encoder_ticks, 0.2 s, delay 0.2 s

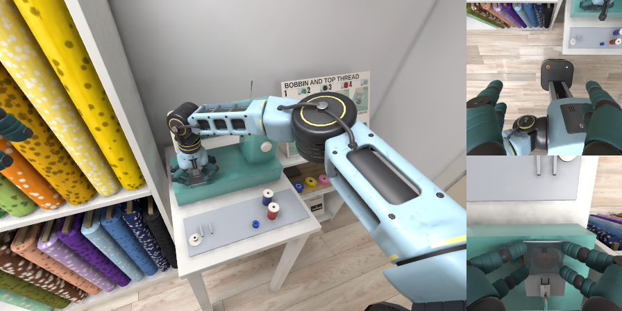R joints 99 9 -113 62 -72 75 139, 561 -43 85, 1 0 -100, 0 100 0, 40, tips 19 -28 112, 19 28 113, -19 28 113, -19 -28 113. L joints -4 144 52 99 -25 107 -41, 302 174 467, 0 0 -100, 0 -100 0, 112, tips 19 66 131, 19 -66 131, -19 -66 131, -19 66 131. Torso joints 593. Base. Head -18 42. Camera 133 -25 560, 70 -23 -67, -31 -95 0
3177,2145,760,2757,1231,2901,3635,40,19,-28,112,19,28,113,-19,28,113,-19,-28,113,2007,3690,2636,3170,1758,3264,1578,112,19,66,131,19,-66,131,-19,-66,131,-19,66,131,593,0,0,2048,1843,2526

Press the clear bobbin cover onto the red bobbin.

3158,2122,759,2703,1227,2897,3607,25,19,-25,111,19,22,110,-19,22,110,-19,-22,110,2007,3690,2636,3170,1759,3264,1578,112,19,66,131,19,-66,131,-19,-66,131,-19,66,131,593,0,0,2048,1844,2526
